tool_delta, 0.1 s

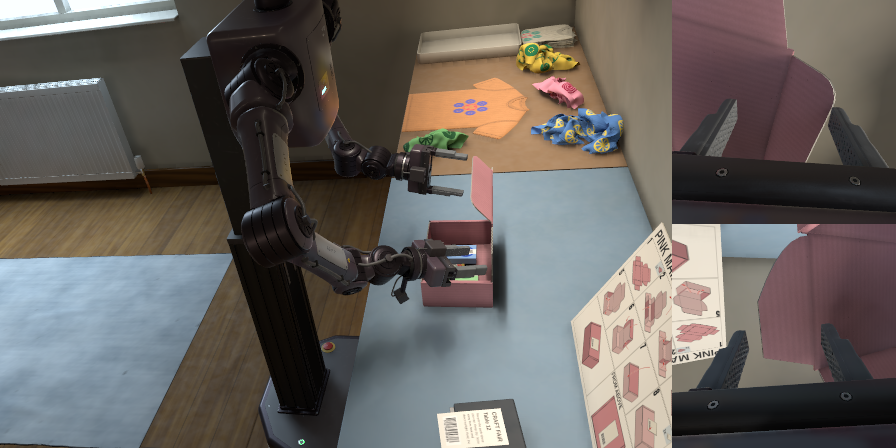R 154 842 1043, 91 31 29, -30 0 95, 64. L 173 783 1294, 93 12 -34, 17 -98 12, 81. Base. Camera 1022, -9 56 82, 99 16 0

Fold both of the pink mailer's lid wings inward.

R500500502500500500500 L524490504510499469493 B500500500
